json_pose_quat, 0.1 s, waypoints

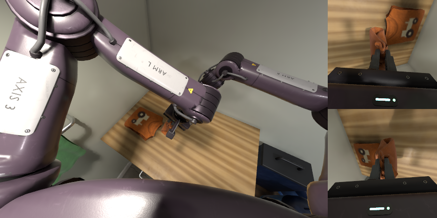R 535 -75 697, 15 41 -90, -44 -79 -43, 9. L 410 -9 696, 31 24 -92, 44 82 37, 12. Base. Head 5 52. Camera 131 2 1154, 61 6 -79, 9 -100 0
{"right": {"position": [0.535, -0.075, 0.697], "rotation": [0.223, -0.946, 0.236, -0.022], "gripper": 0.009}, "left": {"position": [0.410, -0.009, 0.696], "rotation": [0.120, 0.255, 0.946, 0.162], "gripper": 0.012}, "base": [0.000, 0.000, 0.000], "head": [0.088, 0.907]}

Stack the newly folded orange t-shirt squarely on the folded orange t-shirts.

{"right": {"position": [0.535, -0.074, 0.696], "rotation": [0.224, -0.946, 0.235, -0.023], "gripper": 0.004}, "left": {"position": [0.409, -0.008, 0.696], "rotation": [0.121, 0.255, 0.945, 0.163], "gripper": 0.008}, "base": [0.000, 0.000, 0.204], "head": [0.090, 0.907]}
